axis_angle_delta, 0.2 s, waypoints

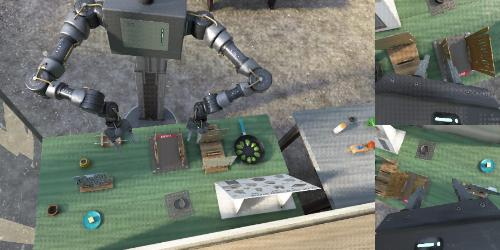R 573 -54 318, 43 38 -82, 66 -75 0, 70. L 470 277 210, 40 -11 -91, -28 -96 0, 40. Base. Camera 1062 110 1460, -48 9 -87, -1 99 11

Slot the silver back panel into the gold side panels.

right position: 0.0 0.0 0.0
left position: 0.4 2.0 1.3; rotation: -0.03 -0.01 -1.00 10.8
base: 0.0 0.0 0.0
